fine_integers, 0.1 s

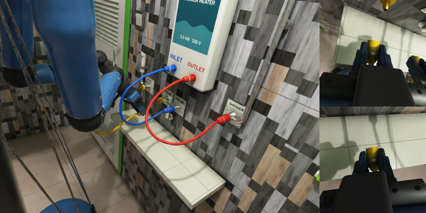R 457 55 128, 55 -20 -81, 5 -96 27, 23. L 459 210 157, 58 -21 -79, 6 -95 30, 23. Base. Camera -14 -624 627, 57 67 -49, 80 -58 13
45665,5517,12826,27696,1807,8153,2269,45867,20989,15689,27295,2227,8656,2271,0,0,0

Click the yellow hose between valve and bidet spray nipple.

47433,5317,15553,26676,1903,8299,0,47261,20140,16526,26923,1856,8512,0,-20,12,4
